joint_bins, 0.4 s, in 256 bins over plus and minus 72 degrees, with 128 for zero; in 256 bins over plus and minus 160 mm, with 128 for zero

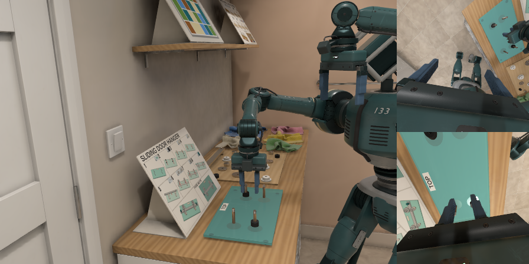R joints 104 23 -109 81 -75 78 5, 522 -99 114, 0 1 -100, -76 65 1, 36. L joints 156 26 -123 83 -35 102 -134, 389 148 434, 0 0 -100, 0 -100 0, 110. Torso joints 384. Base. Camera 1085 823 570, -38 -90 -23, -92 40 -5

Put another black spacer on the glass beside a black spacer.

133 155 123 150 123 127 117 83 128 128 128 128 128 128 128 255 128 128 128 128
